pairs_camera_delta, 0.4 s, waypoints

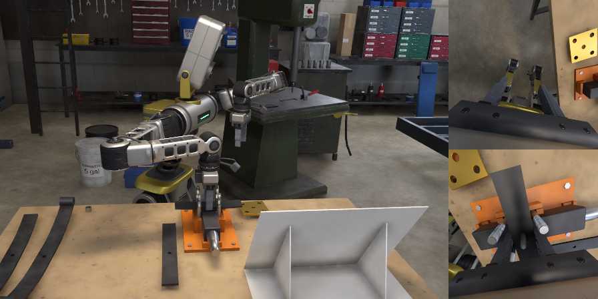R -52 175 1391, -3 95 32, 13 33 -94, 44. L 66 -34 1696, -3 94 33, -33 30 -90, 64. Base. Camera 720, 3 -94 -33

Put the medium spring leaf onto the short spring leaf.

R: position x=+0 y=-2 z=-1 grip=+14 | L: position x=+0 y=+0 z=+0 | base forward=+0 left=+0 turn_left=+0.0
